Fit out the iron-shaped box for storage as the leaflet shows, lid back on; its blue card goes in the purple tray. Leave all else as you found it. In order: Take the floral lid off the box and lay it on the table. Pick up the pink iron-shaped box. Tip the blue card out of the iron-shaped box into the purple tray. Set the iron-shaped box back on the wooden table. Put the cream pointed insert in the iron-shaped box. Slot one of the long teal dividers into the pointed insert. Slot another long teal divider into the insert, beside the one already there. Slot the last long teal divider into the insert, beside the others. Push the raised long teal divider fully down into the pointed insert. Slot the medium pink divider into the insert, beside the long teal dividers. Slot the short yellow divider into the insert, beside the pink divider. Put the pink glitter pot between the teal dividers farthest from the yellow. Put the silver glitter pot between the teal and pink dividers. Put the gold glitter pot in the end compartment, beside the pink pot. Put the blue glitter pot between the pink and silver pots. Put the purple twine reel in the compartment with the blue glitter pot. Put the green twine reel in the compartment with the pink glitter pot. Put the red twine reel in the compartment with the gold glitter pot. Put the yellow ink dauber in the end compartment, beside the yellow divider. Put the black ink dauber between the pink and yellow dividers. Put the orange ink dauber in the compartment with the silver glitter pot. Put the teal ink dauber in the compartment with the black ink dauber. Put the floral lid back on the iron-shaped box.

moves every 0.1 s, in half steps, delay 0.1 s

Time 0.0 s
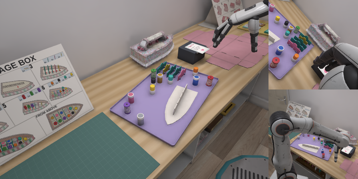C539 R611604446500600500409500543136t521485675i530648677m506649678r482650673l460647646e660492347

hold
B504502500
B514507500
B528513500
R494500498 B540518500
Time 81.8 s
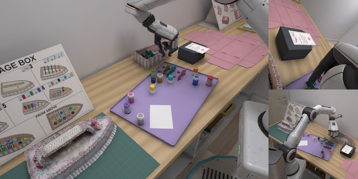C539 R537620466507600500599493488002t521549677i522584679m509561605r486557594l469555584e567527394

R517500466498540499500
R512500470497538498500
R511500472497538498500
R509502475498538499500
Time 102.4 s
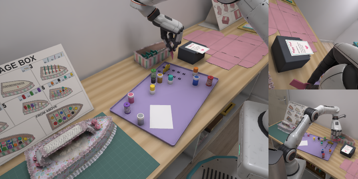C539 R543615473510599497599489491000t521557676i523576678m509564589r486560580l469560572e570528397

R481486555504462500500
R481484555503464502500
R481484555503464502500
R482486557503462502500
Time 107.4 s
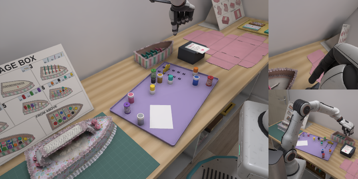C539 R553600496504599512537487592002t521549677i522584678m508562605r486557594l469556584e595501375

R531466477500464500500
R525476473500464500500
R520484470499464502500
R512490470497464501500
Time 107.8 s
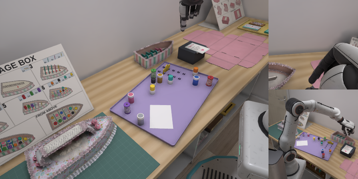C539 R560594491501599512510488599002t521549677i522584678m508562605r486557594l469556584e605495364

R506496468498464499500
R496508466500464500500
R488516464499464502500
R478526460497466501500
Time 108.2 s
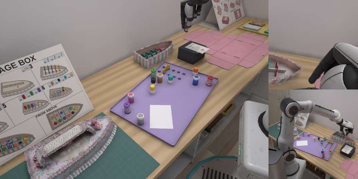C539 R561593484499599512482488598002t521549677i522584678m508562605r486557594l469556584e610493357

R471532460497470501500
R467536462499472502500
R469534468499478502500
R467534469496480502500
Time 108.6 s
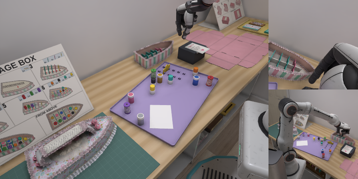C539 R555600476497599511459489591002t521549677i522584678m508562605r486557594l469556584e611493355

R467536469496482502500
R467534469499482502500
R466534468499482502500
R468532472499482502500
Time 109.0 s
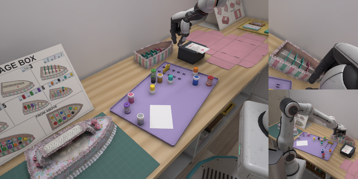C539 R549607469495599509447489584002t521549677i522584678m508562605r486557594l469556584e610493357

R468534472497480501500
R464538467497480501500
R462546466499478502500
R466550468499480502500
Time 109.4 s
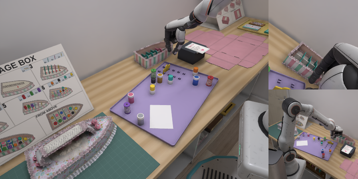C539 R542615463494600508435490576002t521549677i522584678m508562605r486557594l469556584e608494361

R475546476499486502500
R487534487499492502500
R496516495
hold
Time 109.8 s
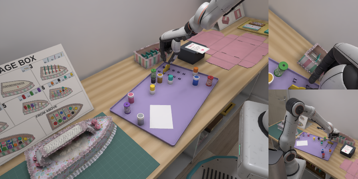C539 R536625458494600507427491568002t521549677i522584678m508562605r486557594l469556584e604496367

R501498498
hold
R501502498
R499512497502498501500
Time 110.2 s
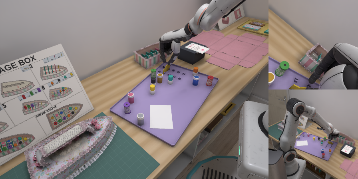C539 R536626458493600507427490568002t521549677i522584678m508562605r486557594l469556584e604496367

R499522497
R501526498
R501520498
R501510498
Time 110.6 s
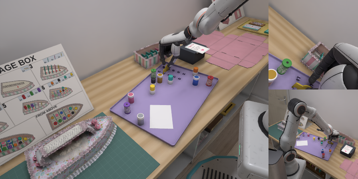C539 R536630458492599507427490567002t521549677i522584678m508562605r486557594l469556584e603497370

hold
hold
hold
Rt500504500i500496500
Rt500505500i501495500
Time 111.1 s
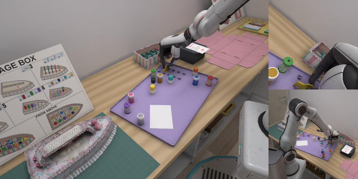C539 R536631458492599507427489567002t521549677i522584678m508562605r486557594l469556584e602497370

Rt500505500i501494500
Rt500505500i501494500
Rt500504500i500494500
Rt500505500
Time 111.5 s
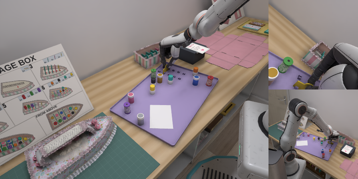C539 R536631458492599507427489567000t521555677i523578679m508562605r486557594l469556584e602497370

Rt501503499i501495498r500500499
Rt501508497i502491496m501500496r500500496l501501497
Rt501512495i502487495l501501496
Rm500500495r500500496
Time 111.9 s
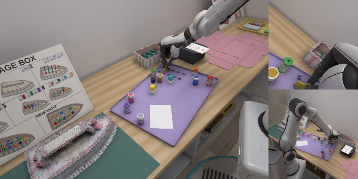C539 R536631458492599507427489567000t522556677i523576679m509562604r486557593l470556584e602497370

Rt501512496m500500495r500500496l501501496
Ri502487495r499500496
R500492500m500500496r499500496l501501497
R502474501m500500496r500501496l500501497
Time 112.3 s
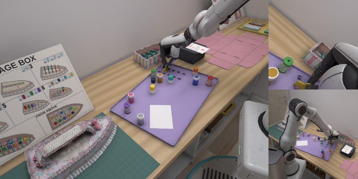C539 R536631458492599507427489567000t521557676i523575678m509562598r486557587l470557578e602497370

R508456505500502500500
R524444518500512500500m500500496r500501496l500501497
R539442532500518500500m500500496l500501497
R540454533500518500500m500501496r499501497
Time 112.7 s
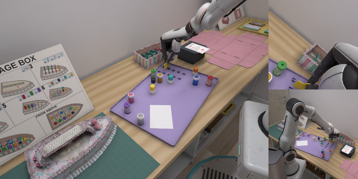C539 R538623460493599508429489570000t521557676i523575678m509562594r486558583l470558575e605495365

R537468531500518500500
R535472530500518500500m500502498r499502499l500500499
R536474528498516499500
R536472528500516500500
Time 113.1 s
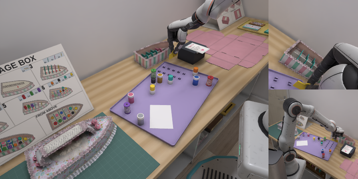C539 R546615467493599508440489579000t521556676i523575678m509563590r486559580l469559573e609494362

R535472530501518498500r500502499
R537474531501518498500
R535474530501518498500
R535474530501518498500
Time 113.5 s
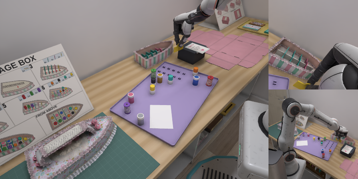C539 R554609474494599509450489586000t521556676i523575678m509564589r486561579l469559572e610494360

R533474531501518498500
R533476531500518500500
R531476530500518500500
R528480527501518498500
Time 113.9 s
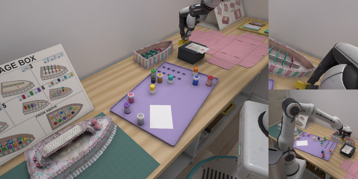C539 R561603481495599509463489592000t521557676i523575678m509564589r486561579l469559572e611494360

R520482525499518497500
R518484524499520497500
R517482525501522498500
R514484530501528498500
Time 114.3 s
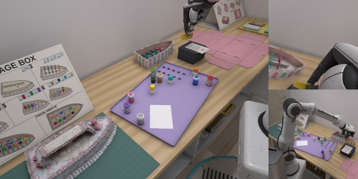C539 R567599487497600509477490597000t521557676i523575678m509564589r486561579l469559572e611494362

R509484534501534498500
R500488536501536498500
R491494532501536498500
R483498530501538498500
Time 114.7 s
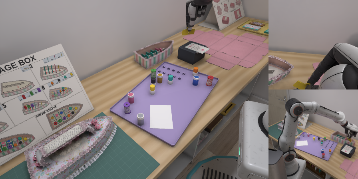C539 R569596495499600510500490600000t521557676i523575678m509564589r486561579l469559572e608495366

R475504527501538498500
R467510521501538498500
R459514519499538497500
R453518517499538497500
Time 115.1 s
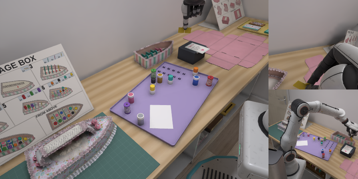C539 R565597501502600510529490595000t521557676i523575678m509564589r486561579l469559572e601499375

R450522515500538500500
R449524512500538500500
R448526514499538497500
R450528515499536497500
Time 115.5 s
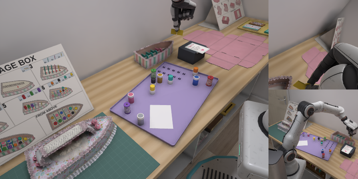C539 R554601505505600509555490583000t521556676i523575678m509564589r486561579l469559572e590507386

R451532513498536499500
R455536511499534502500
R462540511500528500500
R472540506500520500500
